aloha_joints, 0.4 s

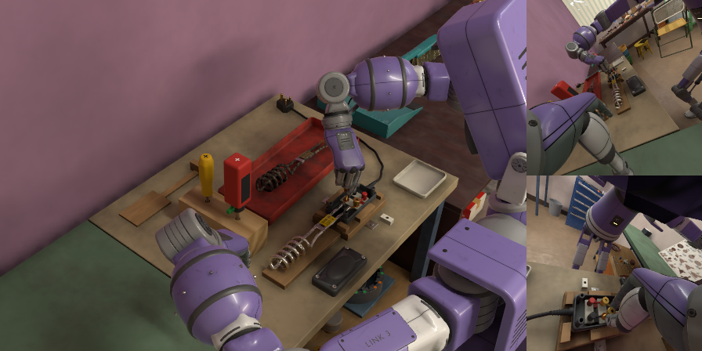R joints 121 30 -94 76 128 -94 -103, 483 -91 921, 0 1 -100, -86 51 0, 3, tips 15 33 124, 16 58 126, 7 45 63, -10 43 56. L joints 116 82 -78 102 122 -77 -59, 435 324 984, 1 0 -100, -23 97 0, 66, tips 15 8 124, 16 -102 125, 6 -43 74, -10 -40 66. Torso joints 374. Base. Camera -154 909 1926, 51 -57 -64, -74 -68 2
[2.027, 1.437, -1.354, 1.781, 2.134, -1.352, -1.023, 0.69, 0.015, 0.008, 0.124, 0.016, -0.102, 0.125, 0.006, -0.043, 0.074, -0.010, -0.040, 0.066, 2.107, 0.517, -1.648, 1.332, 2.227, -1.640, -1.790, 0.03, 0.015, 0.033, 0.124, 0.016, 0.058, 0.126, 0.007, 0.045, 0.063, -0.010, 0.043, 0.056, 0.374, 0.000, 0.000, 0.000]

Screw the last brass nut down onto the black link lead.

[2.027, 1.437, -1.354, 1.782, 2.132, -1.353, -1.022, 0.68, 0.015, 0.008, 0.124, 0.016, -0.102, 0.125, 0.006, -0.044, 0.074, -0.010, -0.040, 0.066, 2.098, 0.517, -1.648, 1.338, 2.220, -1.631, -1.788, 0.00, 0.016, 0.042, 0.121, 0.017, 0.049, 0.123, 0.007, 0.045, 0.063, -0.010, 0.042, 0.056, 0.374, 0.000, 0.000, 0.000]
